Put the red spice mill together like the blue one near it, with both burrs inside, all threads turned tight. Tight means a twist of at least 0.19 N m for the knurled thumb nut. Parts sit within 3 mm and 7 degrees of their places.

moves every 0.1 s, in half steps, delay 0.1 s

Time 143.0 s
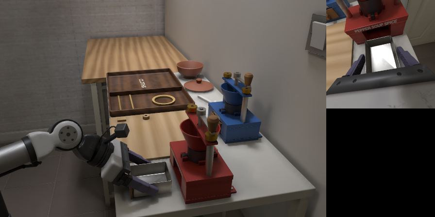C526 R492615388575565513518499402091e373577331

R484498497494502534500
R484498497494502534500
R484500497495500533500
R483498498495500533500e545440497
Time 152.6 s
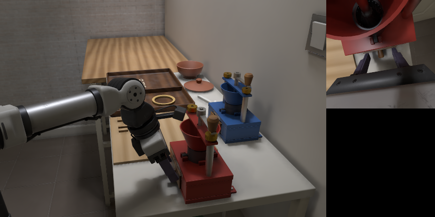C526 R503610390541591507519499402062e404553333

R446422495
R453406502502500501500
R466406505
R479424506
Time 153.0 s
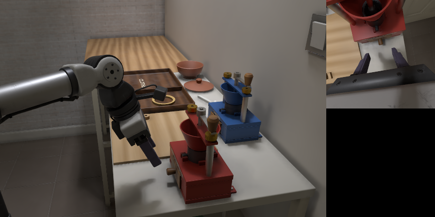C526 R493594390541591508519499402062e397543330

R486446504
R492472503
hold
hold
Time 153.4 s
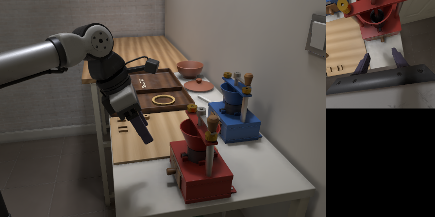C526 R490584390541591508519499402062e396539330

hold
hold
hold
hold
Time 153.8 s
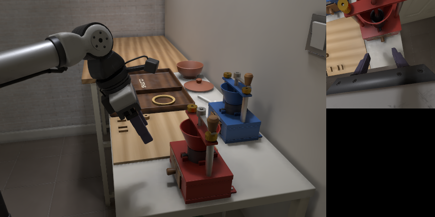C526 R490584390541591508519500402062e396540330

hold
hold
hold
hold
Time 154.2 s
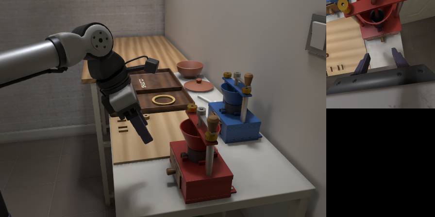C526 R490585390541591508519500402062e396540330

done
